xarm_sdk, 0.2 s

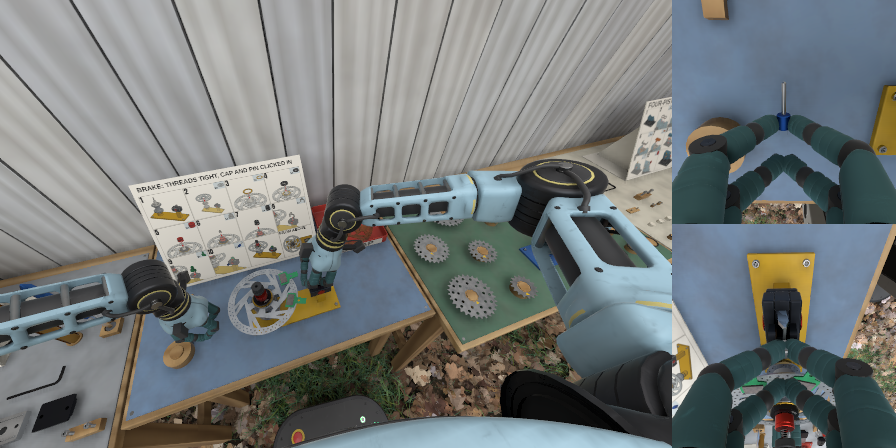R 405 -18 893, -5 34 -94, -99 -11 2, 0, tips 19 -4 129, 19 6 131, -19 5 130, -19 -4 131. L 372 250 814, 0 0 -100, 11 -99 0, 5, tips 19 10 131, 19 -11 131, -19 -5 130, -19 5 130. Base. Camera 130 -16 1401, 64 -14 -76, -21 -98 0
right.set_servo_cartesian([405.5, -17.7, 893.1, 179.0, 20.0, -84.0])
right.set_gripper_position(0)
right.move_thumb(18.6, -4.2, 129.4)
right.move_index(18.6, 6.5, 130.9)
right.move_middle(-18.6, 5.2, 130.4)
right.move_ring(-18.6, -4.1, 130.5)
left.set_servo_cartesian([372.3, 250.2, 813.8, -179.9, -0.1, 6.5])
left.set_gripper_position(35)
left.move_thumb(18.5, 9.8, 131.4)
left.move_index(18.6, -11.0, 131.5)
left.move_middle(-18.6, -5.1, 130.2)
left.move_ring(-18.6, 5.3, 129.9)
base.move(0.0, 0.0, 0.0)

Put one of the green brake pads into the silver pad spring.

right.set_servo_cartesian([405.6, -17.5, 890.6, 176.7, 20.1, -84.8])
right.move_thumb(18.6, 18.3, 114.8)
right.move_index(18.6, -30.5, 99.9)
right.move_middle(-18.6, -29.9, 102.0)
right.move_ring(-18.6, 32.0, 101.2)
left.set_servo_cartesian([372.4, 250.2, 813.8, -179.9, -0.1, 6.5])
left.set_gripper_position(0)
left.move_thumb(18.5, -6.0, 123.7)
left.move_index(16.6, 15.0, 116.5)
left.move_middle(-18.6, 14.0, 119.1)
left.move_ring(-18.6, -13.1, 119.0)
base.move(0.0, 0.1, 0.0)
